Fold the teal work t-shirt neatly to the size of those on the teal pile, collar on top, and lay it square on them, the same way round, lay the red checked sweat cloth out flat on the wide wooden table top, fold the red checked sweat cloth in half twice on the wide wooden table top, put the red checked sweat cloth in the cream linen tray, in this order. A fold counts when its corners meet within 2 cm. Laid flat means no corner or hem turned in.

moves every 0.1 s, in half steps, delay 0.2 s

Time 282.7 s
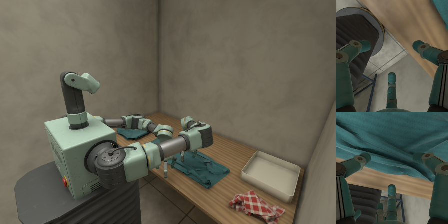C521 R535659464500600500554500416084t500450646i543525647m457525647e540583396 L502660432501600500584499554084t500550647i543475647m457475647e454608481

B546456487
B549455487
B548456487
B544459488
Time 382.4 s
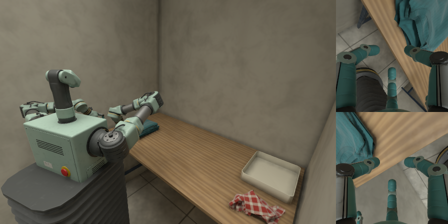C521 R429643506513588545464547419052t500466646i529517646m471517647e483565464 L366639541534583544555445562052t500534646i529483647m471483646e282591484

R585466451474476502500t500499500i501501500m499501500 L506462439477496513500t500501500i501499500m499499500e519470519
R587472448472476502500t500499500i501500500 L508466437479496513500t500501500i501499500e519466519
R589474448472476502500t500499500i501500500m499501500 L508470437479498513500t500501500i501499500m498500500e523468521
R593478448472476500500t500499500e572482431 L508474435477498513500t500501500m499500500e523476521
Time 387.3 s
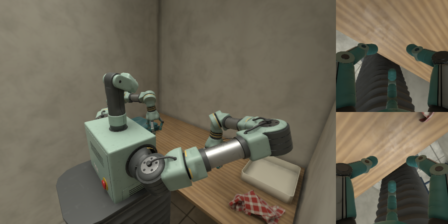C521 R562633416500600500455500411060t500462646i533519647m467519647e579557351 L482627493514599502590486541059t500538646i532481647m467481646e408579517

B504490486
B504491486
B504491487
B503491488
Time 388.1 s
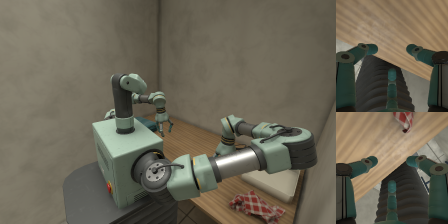C521 R572633404500600500449500414060t500462646i533519647m467519647e584557337 L498628487514599501593486534059t500538646i532481647m467481646e426579516

B502494492
B502495493
B502496495
B501497496
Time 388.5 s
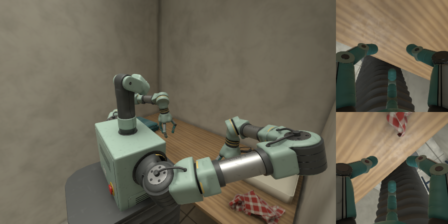C521 R575633400500600500447500415060t500462646i533519647m467519647e585557332 L503628484514599501594486532059t500538646i532481647m467481646e432579515

hold
B500499499
hold
hold
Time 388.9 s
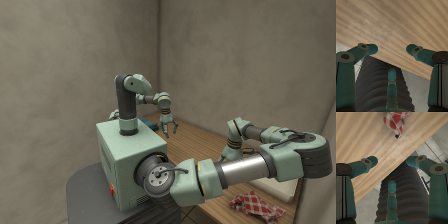C521 R576633398500600500446500416060t500462646i533519647m467519647e586557330 L505627483514599501594486531059t500538646i532481647m467481646e435579514

hold
hold
hold
hold
hold
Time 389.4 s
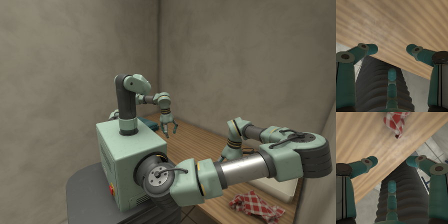C521 R576633398500600500446500416060t500462646i533519647m467519647e586557330 L505628483514599501594486531059t500538646i532481647m467481646e435579514

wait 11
E492502
E468508
E437514
E412520
E407521
E426517
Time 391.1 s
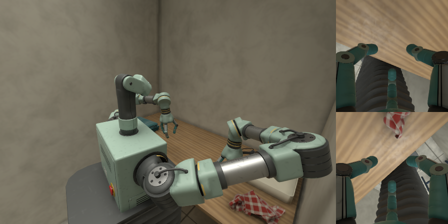C521 R576633398500600500446500416060t500462646i533519647m467519647e586557330 L505628483514599501594486531059t500538646i532481647m467481646e435579514

hold
hold
hold
hold
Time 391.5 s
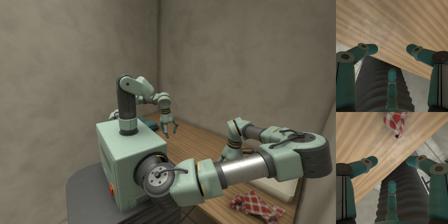C521 R576633398500600500446500416060t500462646i533519647m467519647e586557330 L505628483514599501594486531059t500538646i532481647m467481646e435579514

hold
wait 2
B500504501
B500514503
B501529505
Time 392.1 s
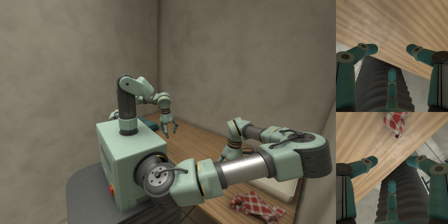C521 R576633398500600500446500416060t500462646i533519647m467519647e586557330 L505628483514599501594486531059t500538646i532481647m467481646e435579514

B501543507
B501553509
B501557511
B502555510
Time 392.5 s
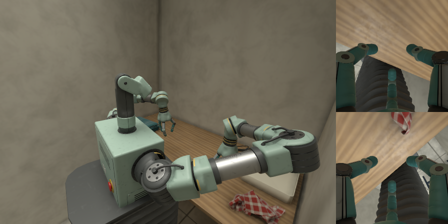C521 R571633406499600501447500415060t500462646i533519647m467519647e581557340 L499627490514599502594486532059t500538646i532481647m467481646e427579522

B502547509
B501535506
B500520504
hold
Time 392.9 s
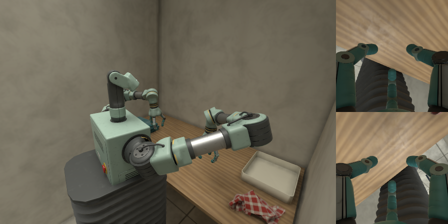C521 R557632430500600499449500414060t500462646i533519647m467519647e571557361 L483628513515599501593486535059t500538646i532481647m467481646e412579540

hold
hold
hold
hold
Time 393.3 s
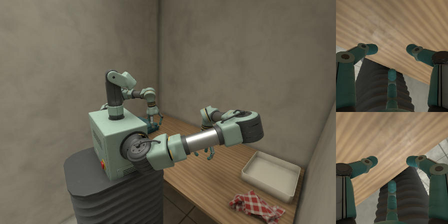C521 R555633433500600500450500413060t500462646i533519647m467519647e568557365 L480627515514599501593486535059t500538646i532481647m467481646e409578544

hold
hold
hold
hold
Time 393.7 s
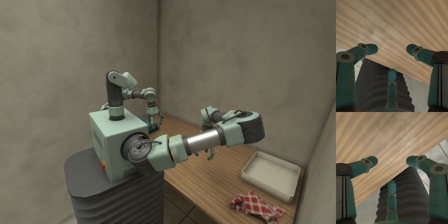C521 R555633434500600500450500413060t500462646i533519647m467519647e568557367 L480628516514599501593486535059t500538646i532481647m467481646e408579544

hold
hold
hold
R510498485500504500500
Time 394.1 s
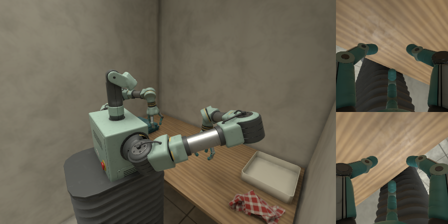C521 R555633434500600500450500413060t500462646i533519647m467519647e568557366 L480627516514599501593486535059t500538646i532481647m467481646e408579544

R525500470500506500500
R547502448500512500500
R563504430500518500500
R578508415500522500500
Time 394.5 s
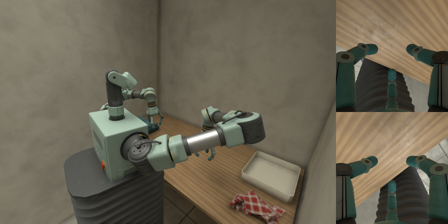C521 R556633432500600500449500414060t500462646i533519647m467519647e568558364 L480628516514599501593486535059t500538646i532481647m467481646e408579544

R587512406500526500500t500501500i499499500m502499499
R588514405501528498500i499500500m501499500
R585516407501528498500
R577518412499528497500
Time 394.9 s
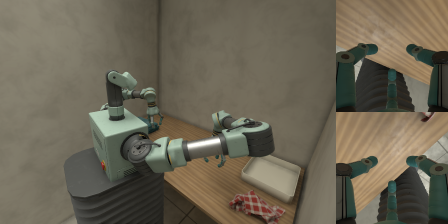C521 R568634420499600500439500421059t500462646i533519647m468519647e568561350 L480627516514599501593486535059t500538646i532481647m467481646e408579544

R571520416498528499500t500501500i499499500m502499500
R565524422498528499500i500499500m501500500e488518450
R561526426500528500500
R555528432500528500500m499500500
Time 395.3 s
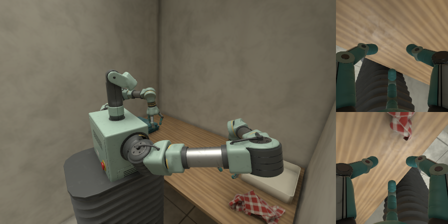C521 R582638404500600500427500432057t500463646i532519647m468518647e566565337 L480627516514599501593486535059t500538646i532481647m467481646e408579544

R552530435500528500500i499500500m499500500
R544534440498528499500
R540536444499528497500
R530534453499526497500
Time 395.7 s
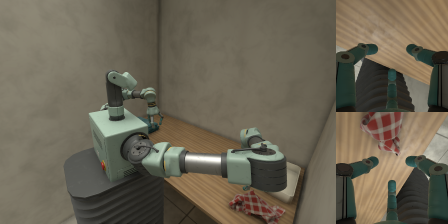C521 R591643392499600500417500445056t500464646i532518647m469518647e564569329 L480627516514599501593486535059t500538646i532481647m467481646e408579544

R524530461500522500500t500501500i499499500m502499500
R515524472500518500500m501500500
R509518480500514500500
R502510488
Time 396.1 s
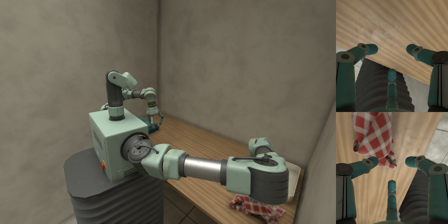C521 R597649384500600500409500458056t500464646i531518647m469518647e562573325 L480627515514599501593486535059t500538646i532481647m467481646e408579544

hold
Ri501501500
hold
hold
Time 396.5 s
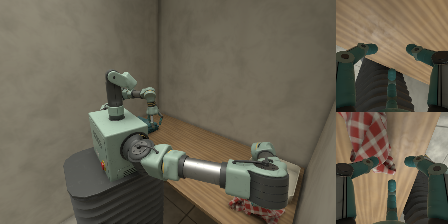C521 R599652381500600500407500464054t500465646i530517647m469518647e562575323 L480627515514599501593486535059t500538646i532481647m467481646e408579544

hold
hold
R498496504
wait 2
R497498501
hold
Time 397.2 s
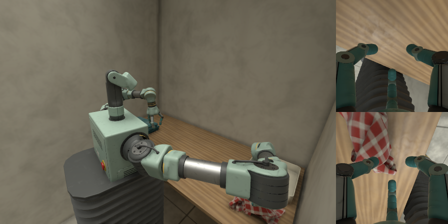C521 R599651382500600500407500464055t500465646i531518647m469518647e562575324 L480627515514599501593486535059t500538646i532481647m467481646e408579544

hold
R498504499500498500500
R498510499500494500500
R498522499500490500500
R500530500500486500500
R500540500500482500500
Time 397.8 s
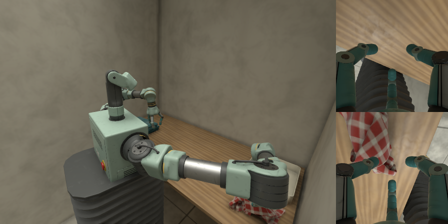C521 R599653382500600500408500462055t500465646i531518647m469518647e562575324 L480627515514599501593486535059t500538646i532481647m467481646e408579544

R502546501501478498500
R500550500501478498500
R500550500501478498500
R500550500500478500500
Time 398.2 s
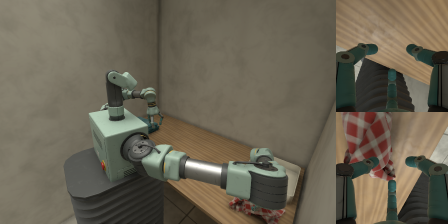C521 R599660382500600500412500452055t500465646i531518647m469518647e563578325 L480627516514599501593486535059t500538646i532481647m467481646e408579544

R499550502500478500500
R501546503500478500500
R499540502500480500500
R500530500500484500500
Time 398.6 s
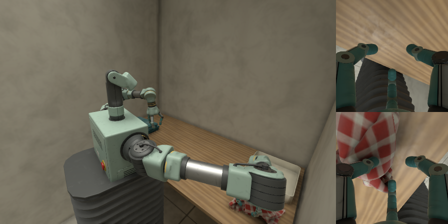C521 R600669382500600500419500441055t500465646i531518647m469518647e565581327 L480627515514599501593486535059t500538646i532481647m467481646e408579544

R498522499501490498500
R498512499501494498500
hold
hold
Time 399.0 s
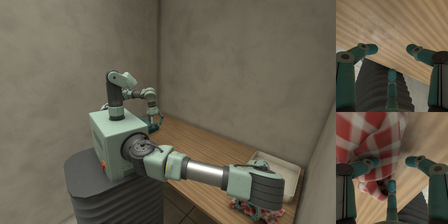C521 R600674382500600500424500434055t500465646i531518647m469518647e566584329 L480627516514599501593486535059t500538646i532481647m467481646e408579544

Rt500502500i497498500m502499500
Rt500503500i496497499m505497499
Rt500502500i498499500m502499500
Rt500503499i496498499m505497499
Rt500502500i498499500m501499500
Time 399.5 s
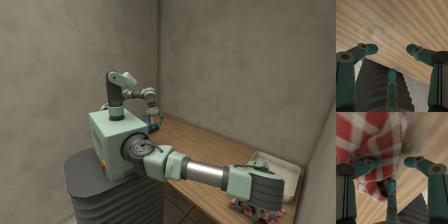C521 R600675382500600500425500434049t500467646i528516646m472516646e566584329 L480627516514599501593486535059t500538646i532481647m467481646e408579544

Rt500503499i497498499m504498499
Rt500501501i500500501m499500501
Rt500502500i496498500m504497499
Rt500501501i499499501m501499501
Rt500502499i497498499m504498499
Rt500506498i493496497m507496497
Rt500501500i499500500m501500500
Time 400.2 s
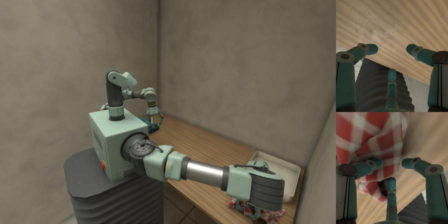C521 R600675382500600500425500434040t500471646i524514646m476513646e566584329 L480627515514599501593486535059t500538646i532481647m467481646e408579544

Rt500503499i496498499m504498499
Rt500506498i493496497m508496497
Rt500510497i489493495m512493495
Ri491495496
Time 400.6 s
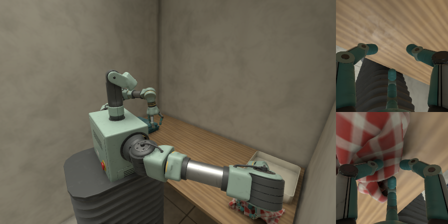C521 R600675382500600500425500434033t500474646i521512645m480512645e566584329 L480627515514599501593486535059t500538646i532481647m467481646e408579544

Rt500505499i494496498
Rt500504499i496498499m504498499
Rt500504500i497498500m503498500
Ri497498500m503498500
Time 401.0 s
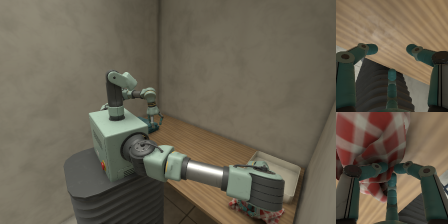C521 R600675382500600500425500434010t500483643i510506641m491505641e566584329 L480627515514599501593486535059t500538646i532481647m467481646e408579544

Rt500503500i497498500m503498500
Rt500504499i496498499m504498499
Rt500504499i495498499
Rt500505499m505497498
Ri494497498
Rt500505498i494497497m506497497
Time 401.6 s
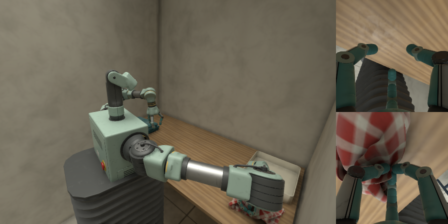C521 R600675382500600500425500434004t500487644i508504642m493504642e566584329 L480627515514599501593486535059t500538646i532481647m467481646e408579544

Rt500506498i493497497m507496497
hold
hold
Rt500507497i492496496m508495496
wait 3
Rt500508496
R498496499i491496495
R497488501
R496480503
R494466503e498502495
R491454504
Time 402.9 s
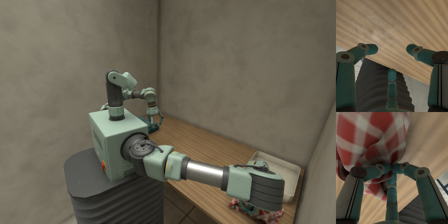C521 R600674382500600500425500434003t500488645i508504644m493504643e566584329 L480627515514599501593486535059t500538646i532481647m467481646e408579544

R489446503
R491444504
R491444504
R490444506
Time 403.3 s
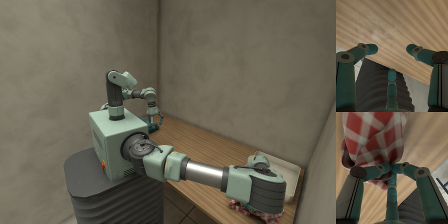C521 R599667383500600500425501434003t500488645i508504644m493504643e565583327 L480627515514599501593486535059t500538646i532481647m467481646e408579544

R490444506
R490446506
R491452504
R492464502
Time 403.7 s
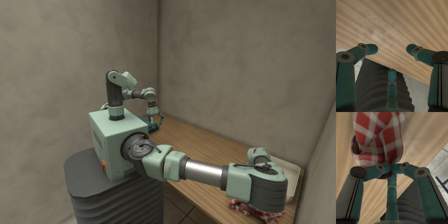C521 R598658384500600500425501434003t500488645i508504644m493504643e564580325 L480627516514599501593486535059t500538646i532481647m467481646e408579544

R495476502
hold
hold
hold
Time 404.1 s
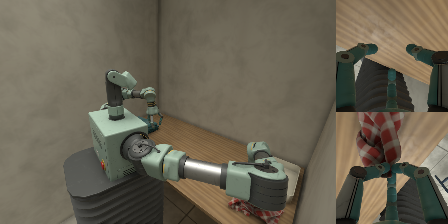C521 R597653385500600500425500434003t500488645i508504644m493504643e563577325 L480627515514599501593486535059t500538646i532481647m467481646e408579544

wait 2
R497488501
R495478504503500499500
R493462508
R492452511505498498500
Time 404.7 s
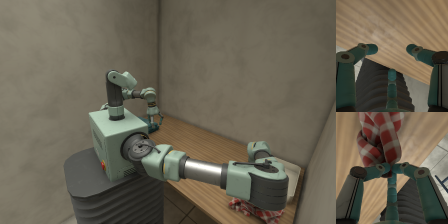C521 R597652385500600500425500434003t500488645i508504644m493504643e563577325 L480627515514599501593486535059t500538646i532481647m467481646e408579544

R490438515508498498500
R488428518511498497500
R485416524511498497500
R485408528511496497500e493464501
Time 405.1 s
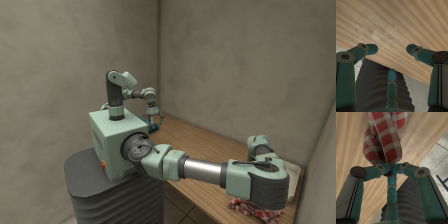C521 R596644387501600504426504433003t500488645i508504644m493504643e562575324 L480627515514599501593486535059t500538646i532481647m467481646e408579544

R482400533512496495500
R480398537514496496500
R476398539514496496500
R474400543514496496500
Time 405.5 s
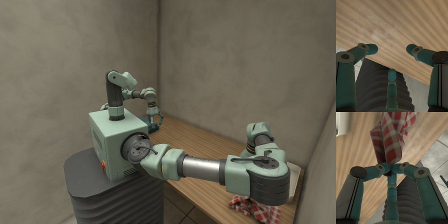C521 R594629392504599511427510432003t500488645i508504644m493504643e561570322 L480628515514599501593486535059t500538646i532481647m467481646e408579544

R473402545515496494500
R472404546515496494500
R471404548516496495500
R470408550514496496500
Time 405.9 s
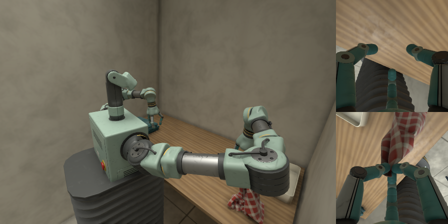C521 R590613400506598519429518432003t500488645i508504644m493504644e560564324 L480627516514599501593486535059t500538646i532481647m467481646e408579544

R469410553515498497500
R469412556514496496500
R468414558515496497500e499458536
R467416560515496494500e497456539
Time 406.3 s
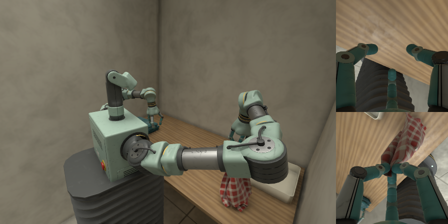C521 R586598409508596527431525432003t500488645i508504644m493504644e560559327 L480627516514599501593486535059t500538646i532481647m467481646e408579544

R464418562515496494500e496456541
R463420564515496494500
R462422566515496497500
R460424569515496497500
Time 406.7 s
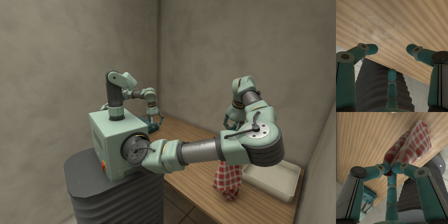C521 R581584420511593535433533433003t500488645i508504644m493504644e559551333 L480628516514599501593486535059t500538646i532481647m467481646e408579544

R459428571515496497500
R458428573515496494500
R457432575515496494500
R456432576515496494500
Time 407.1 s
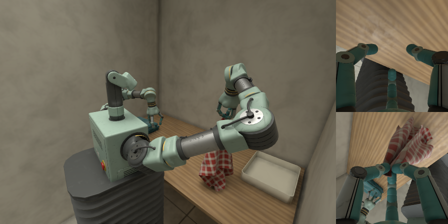C521 R575571432512590543436540435003t500488645i507504644m493504644e559545341 L480627516514599501593486535059t500538646i532481647m467481646e408579544

R455436578516498495500
R456440576515498497500
R459448571514498496500
R463454564511496497500
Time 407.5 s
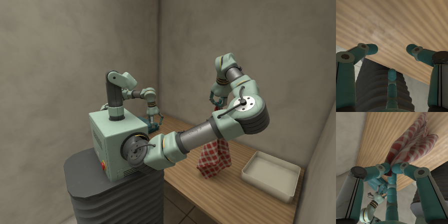C521 R568560446514585550438547437003t500488645i507504644m493504644e557539350 L480627516514599501593486535059t500538646i532481647m467481646e408579544

R468462555509498496500
R472466546508498498500
R478474536508498498500
R483480527
